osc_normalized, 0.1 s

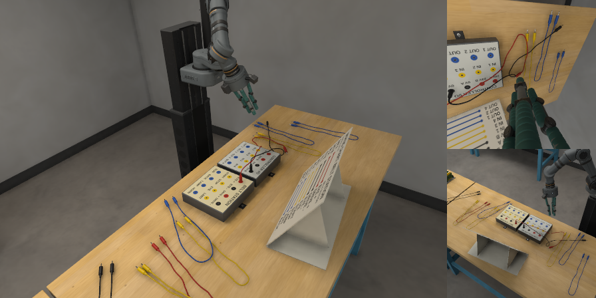R 503 -222 222, 26 33 -91, -68 73 7, 24. Base. Camera 1148 -1235 832, -52 64 -56, 80 60 -5

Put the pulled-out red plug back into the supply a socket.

[0.000, 0.000, 0.000, 0.000, 0.000, 0.000, 0.62, 0.000, 0.156, 0.000]
